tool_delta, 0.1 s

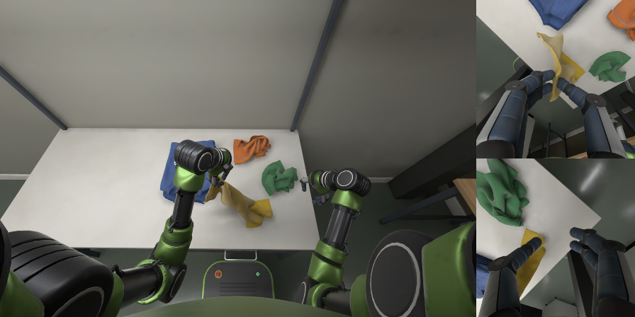R 298 755 308, 0 100 0, 64 0 -76, 44, tips 0 -31 145, 12 30 147, -12 30 147. L -60 633 318, 0 100 0, 71 0 70, 1, tips 0 8 145, 12 -9 147, -12 -10 147. Base. Head 0 57. Camera 1795, 0 84 54, 100 0 0

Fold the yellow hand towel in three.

R500500500t500500500i500500500m500500500 L500500500500500500499t500470481i500523487m500524487 B500500500
